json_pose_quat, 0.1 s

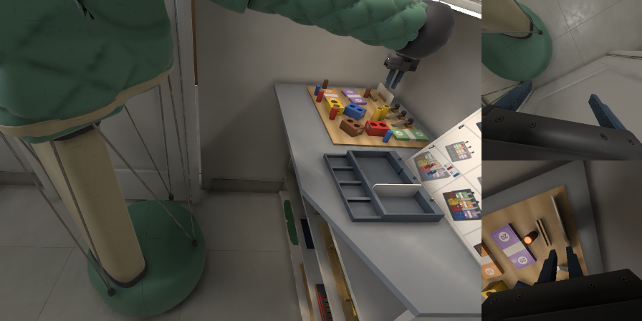R 930 -562 869, 0 1 -100, 58 -82 -1, 19. L 14 352 656, 0 0 -100, 0 100 0, 110. Base. Camera -295 -707 1306, 61 44 -65, 63 -77 7
{"right": {"position": [0.930, -0.562, 0.869], "rotation": [0.003, -0.953, -0.303, 0.000], "gripper": 0.019}, "left": {"position": [0.014, 0.352, 0.656], "rotation": [0.001, 0.000, -1.000, -0.002], "gripper": 0.110}, "base": [0.000, 0.000, 0.000]}

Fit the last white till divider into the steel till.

{"right": {"position": [0.959, -0.554, 0.866], "rotation": [-0.001, -0.942, -0.336, 0.000]}, "left": {"rotation": [0.001, 0.000, -1.000, -0.001]}}
